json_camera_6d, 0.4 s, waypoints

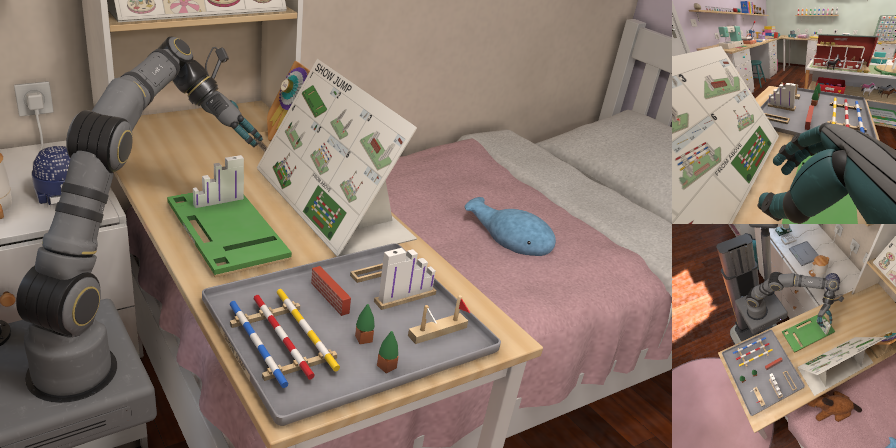R -173 -185 1464, 50 47 73, 44 59 -68, 30, tips 12 18 104, 20 61 105, 5 61 105. Base. Camera 796, 7 -85 -52
{"arm": {"position": [-0.173, -0.185, 1.464], "rotation": [0.750, -0.656, -0.086, 0.435, 0.587, -0.682], "gripper": 0.030, "thumb": [0.012, 0.018, 0.104], "index": [0.020, 0.061, 0.105], "middle": [0.005, 0.061, 0.105]}, "base": [0.000, 0.000, 0.000]}

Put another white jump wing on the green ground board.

{"arm": {"position": [-0.046, -0.127, 1.379], "rotation": [0.782, -0.622, -0.042, 0.435, 0.592, -0.678], "gripper": 0.030, "thumb": [0.013, 0.018, 0.104], "index": [0.020, 0.061, 0.105], "middle": [0.005, 0.060, 0.105]}, "base": [0.000, 0.000, 0.000]}
